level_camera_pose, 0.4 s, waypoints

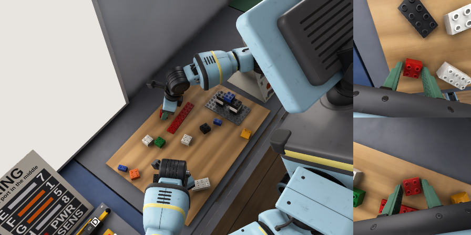R -104 984 682, -31 95 3, 8 0 100, 41. L -53 986 334, 1 100 -1, 87 0 50, 41. Base. Camera 1741, -5 83 55, 100 6 0
R474746420469595503508500600041 L487746333501600499587500550041 B500500500

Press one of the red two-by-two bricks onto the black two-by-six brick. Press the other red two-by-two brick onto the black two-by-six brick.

R474747420470595503509500600041 L487747333501600500587500549041 B499500500
